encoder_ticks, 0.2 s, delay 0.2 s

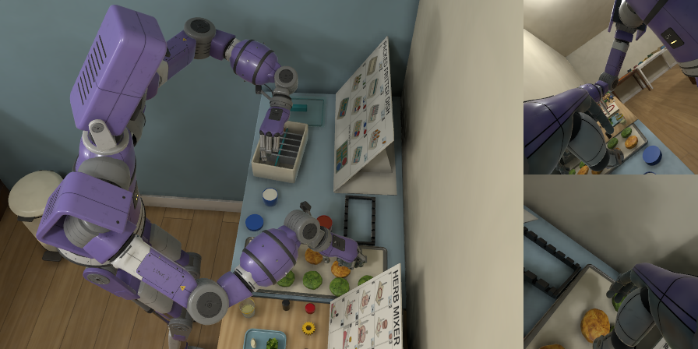R joints 64 23 -55 83 22 -74 51, 593 -98 61, 0 0 -100, 100 -7 0, 62, tips 15 8 124, 24 85 126, 7 85 125, -10 40 66. L joints 86 66 -86 94 151 -70 -96, 383 176 178, -11 -49 -87, 19 85 -50, 16, tips 15 -25 125, 15 -69 125, 6 -44 74, -10 -40 66. Torso joints 503. Base. Camera 512 -770 1395, -9 58 -81, 100 5 -8
2781,2310,1422,2990,2300,1208,2627,62,15,8,124,24,85,126,7,85,125,-10,40,66,3024,2797,1073,3117,3763,1252,953,16,15,-25,125,15,-69,125,6,-44,74,-10,-40,66,503,0,0,2048

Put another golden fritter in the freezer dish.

2771,2324,1414,2963,2349,1295,2533,62,15,9,124,24,85,126,7,85,125,-10,40,66,3024,2797,1073,3117,3763,1252,953,16,15,-25,125,15,-69,125,6,-44,74,-10,-40,66,503,0,0,2048
